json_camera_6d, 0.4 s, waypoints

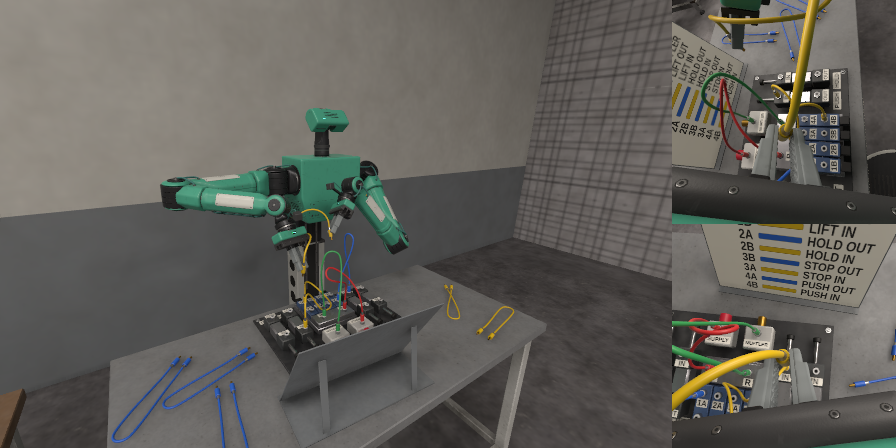R -108 134 1000, 38 92 -10, -65 19 -73, 12. L -15 25 1187, -39 85 -35, -47 14 87, 13. Base. Camera 706, 1 -96 -29
{"right": {"position": [-0.108, 0.134, 1.000], "rotation": [0.655, -0.348, -0.671, -0.651, 0.190, -0.735], "gripper": 0.012}, "left": {"position": [-0.015, 0.025, 1.187], "rotation": [-0.791, -0.503, -0.349, -0.472, 0.138, 0.871], "gripper": 0.013}, "base": [0.000, 0.000, 0.000]}

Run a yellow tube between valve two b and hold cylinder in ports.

{"right": {"position": [-0.161, 0.238, 1.007], "rotation": [0.622, -0.431, -0.654, -0.633, 0.215, -0.744], "gripper": 0.000}, "left": {"position": [-0.048, 0.118, 1.223], "rotation": [-0.582, -0.484, -0.653, -0.724, -0.056, 0.687], "gripper": 0.000}, "base": [0.000, 0.000, 0.000]}
